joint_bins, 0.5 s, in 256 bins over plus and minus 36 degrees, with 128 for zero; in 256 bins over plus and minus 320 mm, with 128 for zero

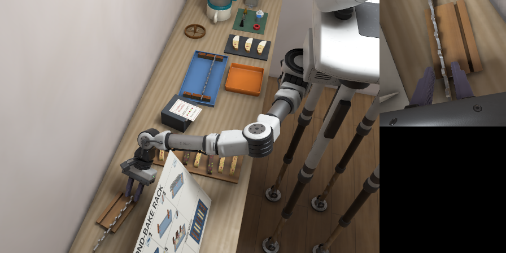R joints -74 98 106 82 116 70 -87, 763 461 902, 19 56 -81, 94 -33 0, 28. Torso joints 642. Base. Camera 465 1083 2107, 10 -62 -77, -98 -18 2

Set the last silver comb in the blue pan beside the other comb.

129 125 130 127 131 126 126 0 128 128 128 128
